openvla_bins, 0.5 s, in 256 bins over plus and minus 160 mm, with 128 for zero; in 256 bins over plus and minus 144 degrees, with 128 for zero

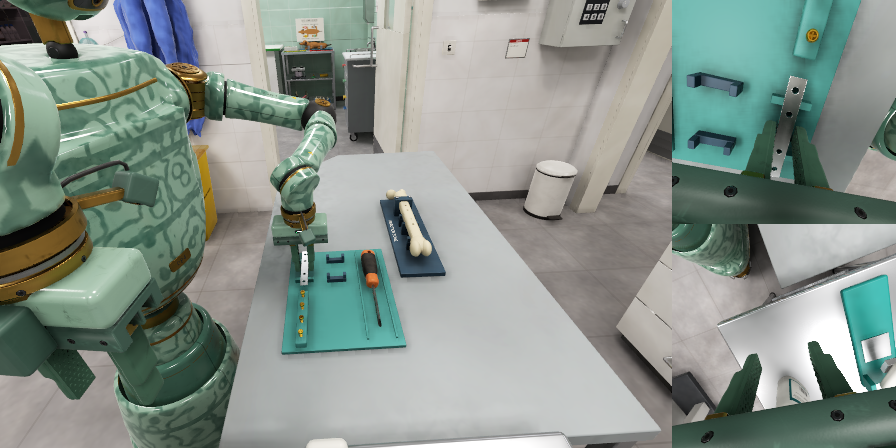R -180 127 264, 3 84 54, 100 2 -9, 51. L -71 90 737, 3 83 55, -100 5 -2, 19. Base. Camera 1345, -3 -84 -54

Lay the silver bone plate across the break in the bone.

128 128 128 128 128 128 117 128 113 119 128 128 128 23 128 128 128
